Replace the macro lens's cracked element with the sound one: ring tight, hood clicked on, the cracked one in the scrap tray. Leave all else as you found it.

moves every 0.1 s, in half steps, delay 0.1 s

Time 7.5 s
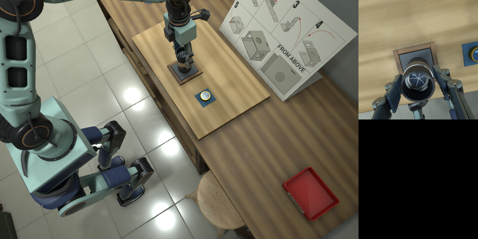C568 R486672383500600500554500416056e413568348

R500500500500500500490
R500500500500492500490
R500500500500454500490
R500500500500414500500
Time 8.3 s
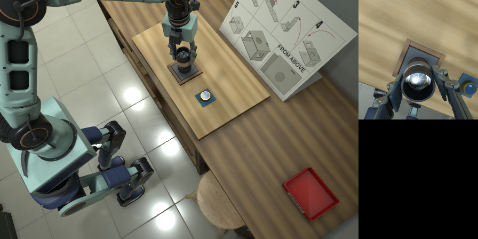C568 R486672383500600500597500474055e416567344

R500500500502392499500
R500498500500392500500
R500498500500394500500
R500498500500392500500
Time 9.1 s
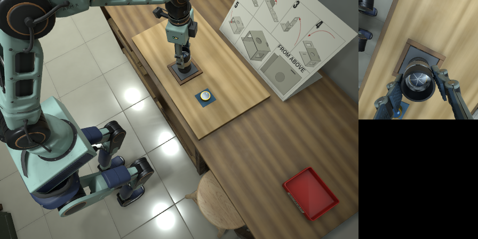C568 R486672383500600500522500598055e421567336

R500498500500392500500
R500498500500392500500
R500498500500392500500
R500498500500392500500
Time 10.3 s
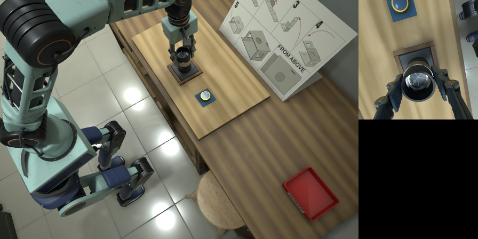C568 R486672383500600500419500441055e431570322

R500496500502394499500
R500496500502392499500
R500498500500394500500
R500498500500392500500
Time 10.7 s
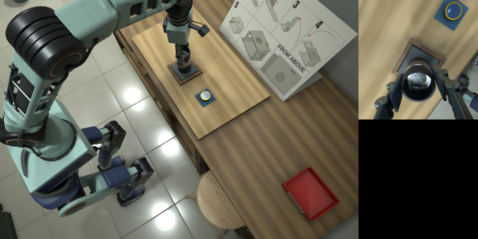C568 R486672383500600500496500400055e436573317

R500498500500392500500
R502496499502400499500
R502496499502438499500
R500498500500476500512
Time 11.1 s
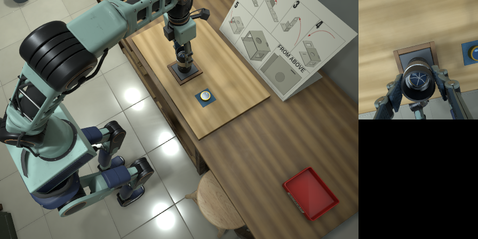C568 R486672383500600500560500420055e439576313

R500498500
hold
hold
hold
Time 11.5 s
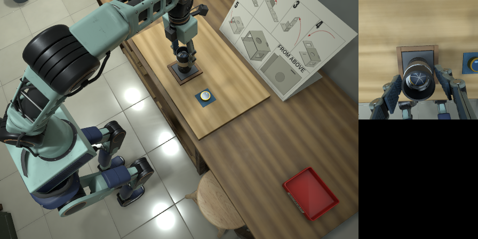C568 R487671383500600500568500427067e440576313

hold
R500502500500546500500e495496504
R500502500500590500500
R498500501500608500500
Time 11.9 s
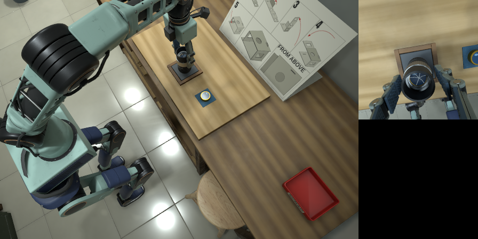C568 R487672383500600500541500409067e439575314

R498498501500608500500
R500500500500606500500
R500500500500608500500
R500500500500606500500
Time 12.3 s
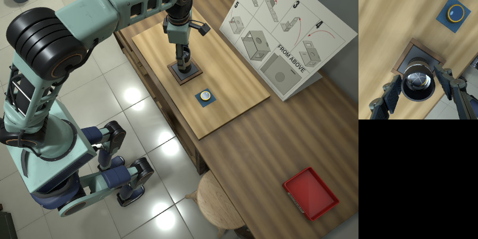C568 R486672383500600500462500407067e434571319

R500500500500608500500
R500500500500608500500
R498500501500608500500
R500500500501608502500
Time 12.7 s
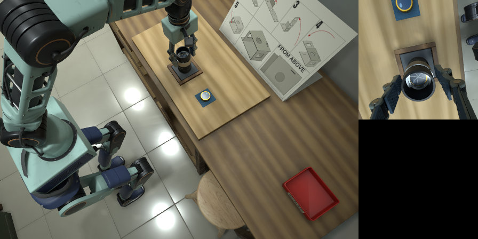C568 R486672383500600500412500453067e430569323

R500500500500608500500
R500500500498606501500e488496516
R498500501500608500500
R502500499500608500500
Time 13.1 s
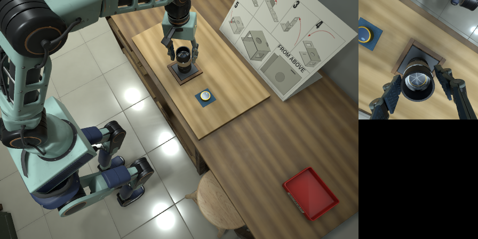C568 R486672383500600500409500542067e426568328

R500500500500606500500
R500500500500608500500
R500500500500608500500
R500500500500608500500
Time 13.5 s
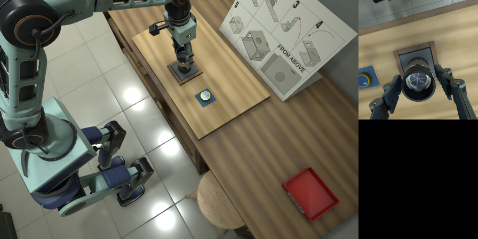C568 R486672383500600500458500591067e424567331

R500500500500608500500
R500500500501608502500
R500500500500606500500
R500500500498606501500
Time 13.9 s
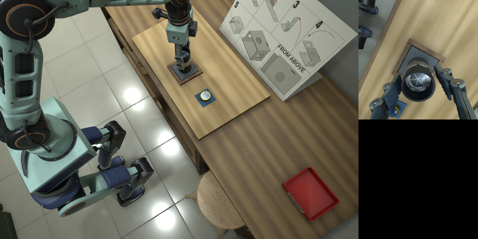C568 R487672383500600501536500593067e421566336

R498500501498608501500
R500500500500606500500
R500502500500608500500e491500513
R500500500500608500500
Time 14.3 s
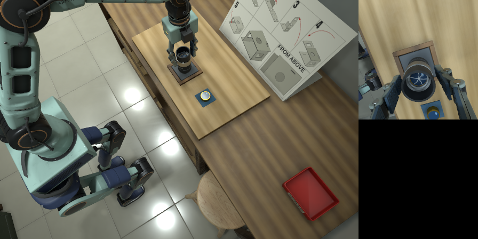C568 R486672383500600500596500529067e418567341

R499500498498606501500
R498500501498606501500
R500502500500608500500
R502502499500608500500
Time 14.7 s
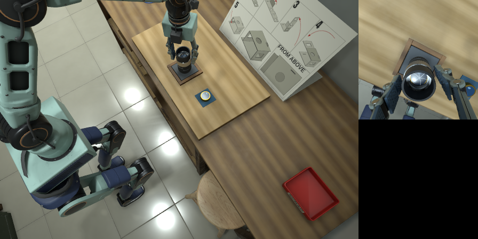C568 R486672383500600500592500461067e416567344

R500500500500600500500
R500500500498562499500
hold
R500500500500502500500
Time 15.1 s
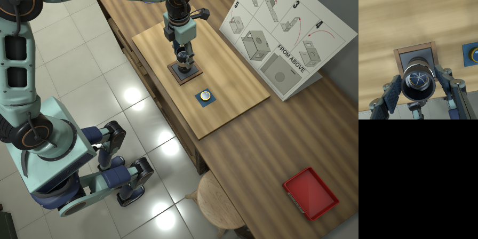C568 R486672383500600500555500416067e413568348

hold
R500500500500500500460
R500500500500500500460
R500500500500500500460
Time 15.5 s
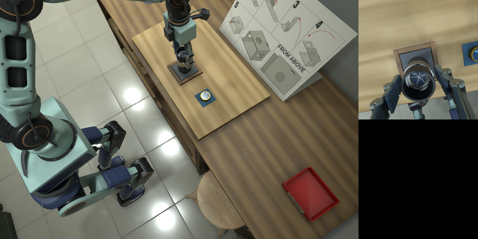C568 R486672383500600500555500416057e413568348

R500500500500500500460
R500500500500500500490
R500500500500500500490
R500500500500476500490
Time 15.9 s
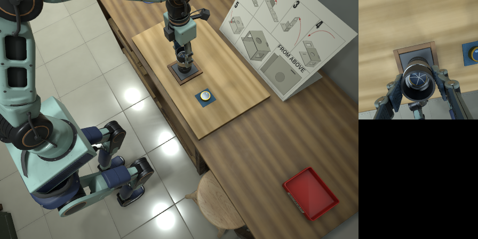C568 R486672383500600500554500416054e413568348

R500500500500432500500
R500500500500402500500
R500500500500394500500
R500500500502394499500
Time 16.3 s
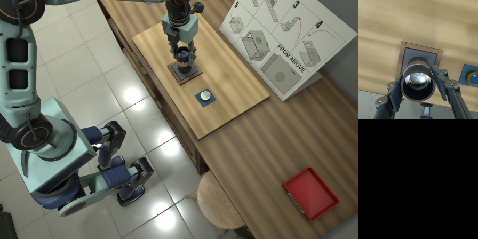C568 R486672383500600500589500455054e414567346

R501500502502392499500
R501500502500392500500
R501500502500394500500
R500500500502394499500e516498475
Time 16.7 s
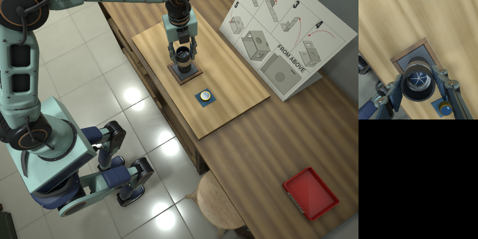C568 R487672383500600500590500543054e418567341

R498500501502392499500
R498500501500390500500
R498500501501392502500
R500500500501392502500
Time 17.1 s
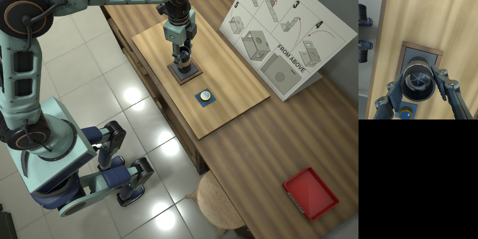C568 R486672383500600500532500595054e421566336

R500500500502392501500
R500498500502392499500
R500500500500392500500
R500500500500392500500
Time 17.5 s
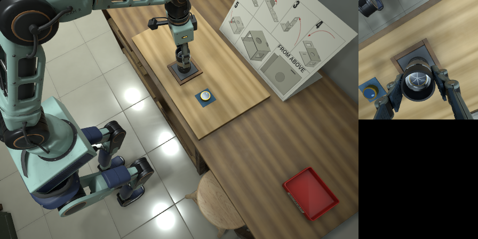C568 R486672383500600500463500593054e423567333

R500500500501394502500e519504474
R500498500501394502500
R501498498501394502500
R500500500502392499500
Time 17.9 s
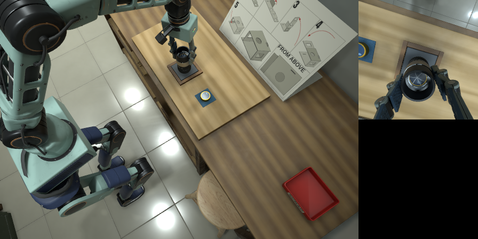C568 R486672383500600500407500537054e426567329

R500500500502394499500
R500500500500392500500
R502498499500394500500
R502498499500392500500
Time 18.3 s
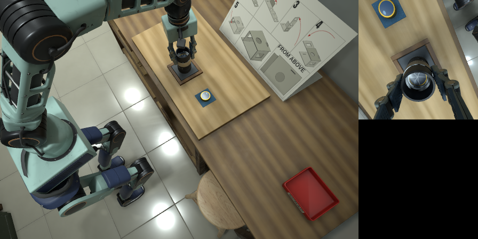C568 R486672383500600500409500460054e429569324

R502498499500390500500
R500498500500392500500
R500498500500392500500e523516473
R500498500500394500500
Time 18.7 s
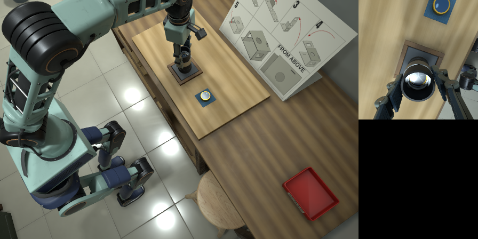C568 R486672383500600500476500403054e435572318

R500498500502392499500
R500500500502392499500
R500498500500392500500
R501498502500418500500
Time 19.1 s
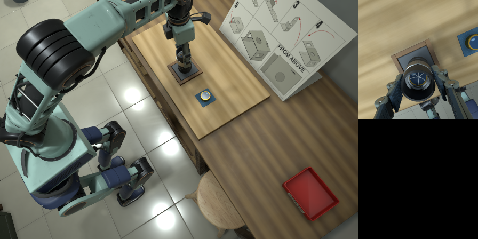C568 R486672383500600500545500411054e438575314

R501498502500460500500
R500500500502490499513
hold
R500500500
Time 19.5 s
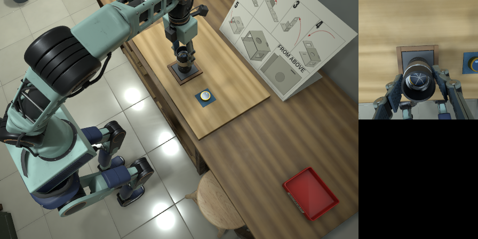C568 R486672383500600500568500427067e440576312

hold
hold
hold
R500500500500544500500
R500500500500590500500
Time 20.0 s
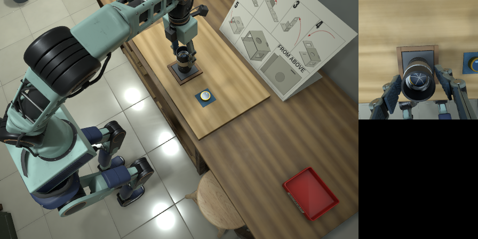C568 R486672383500600500568500426068e440576312

R498500501498606501500
R498500501500606500500
R500500500500608500500
R499498498500606500500
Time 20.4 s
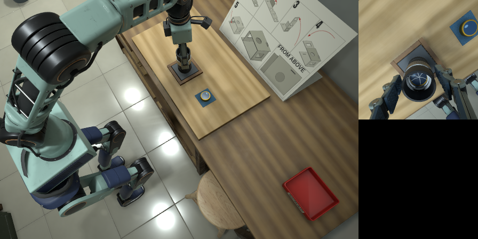C568 R486672383500600500491500400068e435572318

R500498500500606500500
R500500500500608500500e487492518
R500500500500608500500
R500500500501608502500
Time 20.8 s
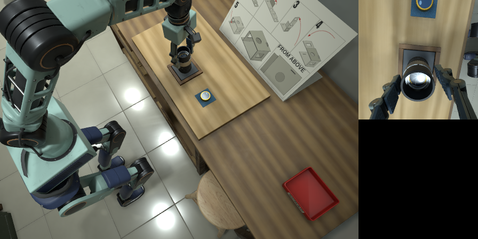C568 R486672383500600500423500437068e431569322

R500500500501608502500
R500500500498606501500
R500500500498606501500
R500500500500606500500
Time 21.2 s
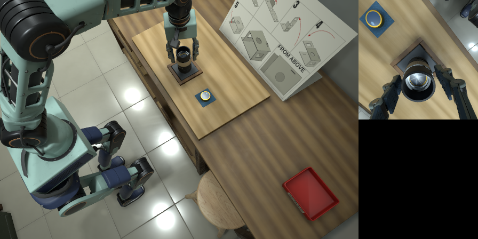C568 R486672383500600500401500512068e427568327

R500500500500608500500
R500500500500608500500
R500500500498608501500
R499500498498608501500
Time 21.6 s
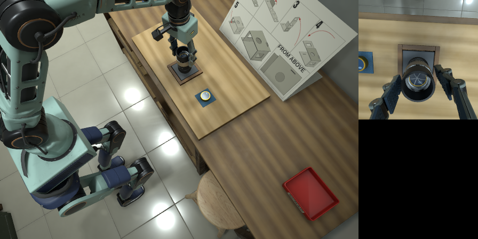C568 R487671383500600500440500580068e424567332

R500500500500608500500
R500500500500608500500
R500500500500606500500e489498513
R500500500500608500500
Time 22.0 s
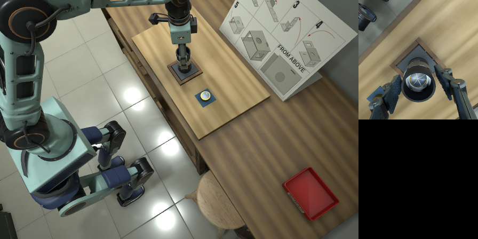C568 R486671383500600500506500600068e421566335

R499500498498608501500
R498500501498608501500
R500500500500608500500
R500500500500608500500
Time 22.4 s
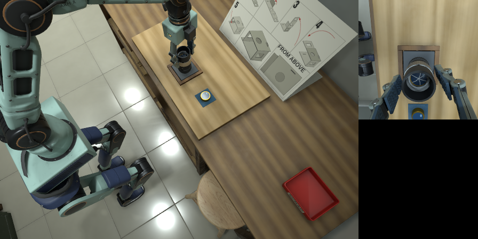C568 R486671383500600500583500556068e418566340

R500500500500606500500
R500500500498608501500
R500500500498606501500
R500500500500606500500
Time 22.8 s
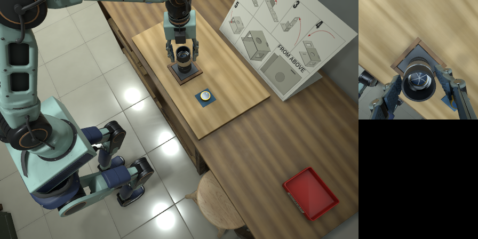C568 R486671383499600500598501479068e415567345

R500502500499606498500
R500500500498602501500e490504515
R501500502498564501500
R502500499500524500500
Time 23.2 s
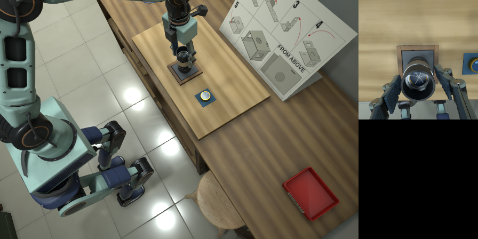C568 R486671383500600500558500418068e413568348

hold
hold
R500500500500498500460
R500500500500500500460
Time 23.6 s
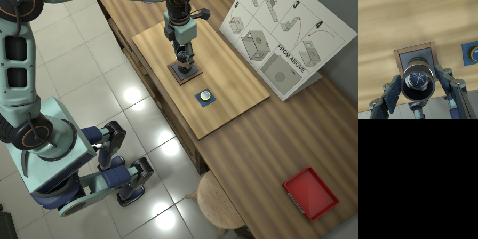C568 R486671383500600500554500416068e413568348

R500500500500500500460
R500500500500500500460
R500500500500500500490
R500500500500500500490
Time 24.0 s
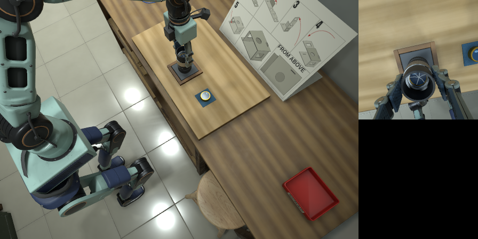C568 R486671383500600500554500416055e413568348

R500500500500492500490
R500500500500454500500
R500500500500414500500
R500500500500398500500
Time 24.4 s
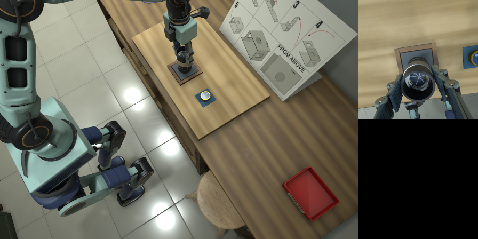C568 R486671383500600500572500431054e414567346

R498500501500392500500
R498500501502392499500
R500500500502390499500
R500500500500392500500
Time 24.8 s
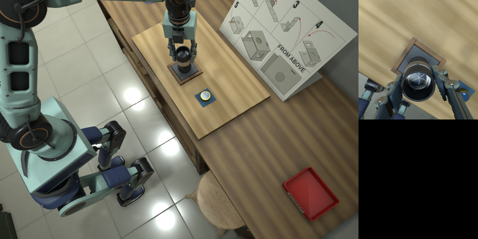C568 R486671383500600500600500493054e416567343

R500500500500394500500
R500500500502394499500
R500500500502392499500
R500500500500394500500
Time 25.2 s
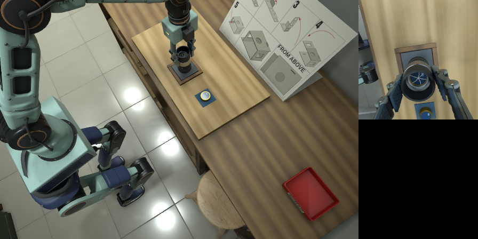C568 R486671383500600500573500568054e419566339

R500500500500392500500e518500474
R500500500501392502500
R500500500502392501500
R498500501502394499500
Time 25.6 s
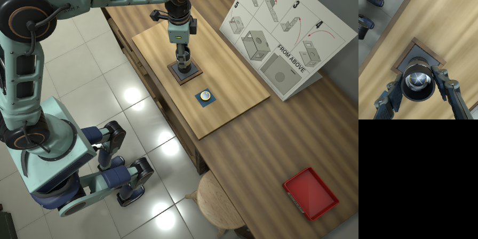C568 R487671383500600500502500600054e422567334

R498500501502392499500
R500500500501392502500
R500500500501392502500
R500500500502394501500
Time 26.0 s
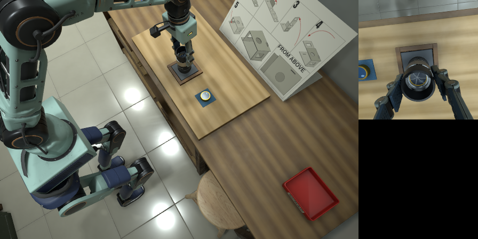C568 R486671383500600500429500571054e425567330

R500500500502390499500
R500500500500390500500
R500500500500394500500
R500500500501392502500
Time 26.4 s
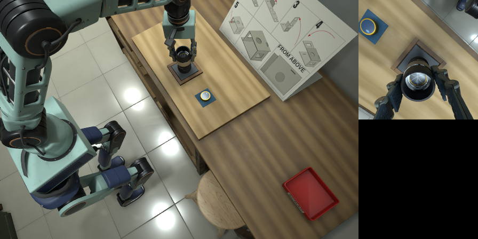C568 R486671383500600500401500488054e429568325

R500500500501392502500
R500500500500392500500e523512473
R500500500500392500500
R502500499501392502500
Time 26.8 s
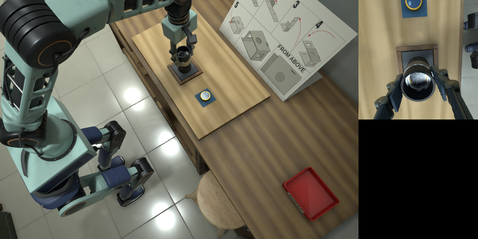C568 R486671383501600500440500420054e433571320

R502500499501394502500
R502500499502394499500
R500500500502394499500
R502500499500392500500
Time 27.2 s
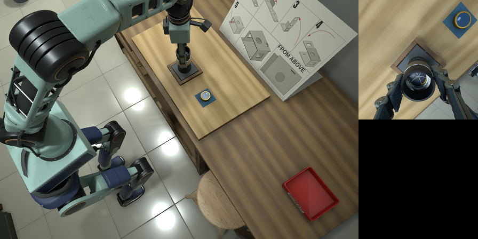C568 R486671383500600500506500400054e436573316

R502498501500400500500
R500492500500436500500
R500486500
R500488500
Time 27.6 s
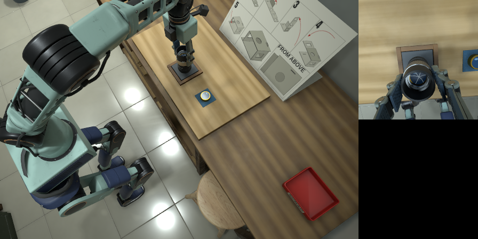C568 R486671383500600500567500426054e440576313

hold
hold
hold
R497476503
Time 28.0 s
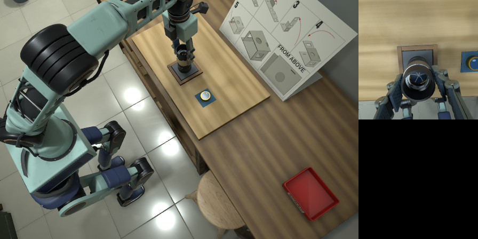C568 R486669383500600500568500426054e439576313

R491454513500498500500
R473460543500496500500
R454486573500494500500
R447514590500494500500
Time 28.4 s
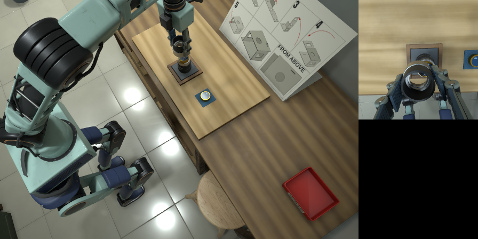C568 R482662389500600500569500428054e438574315

R448532586500494500500
R458556570502494499500e518530547
R469570553
R483564528502498499500
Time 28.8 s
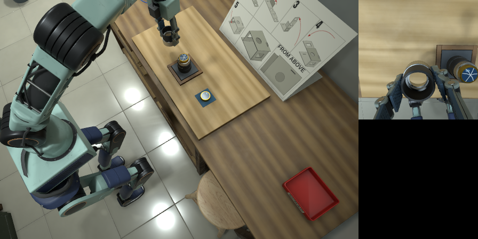C568 R472671406500600499572500431054e439578327

R493546510
R498524501
hold
hold
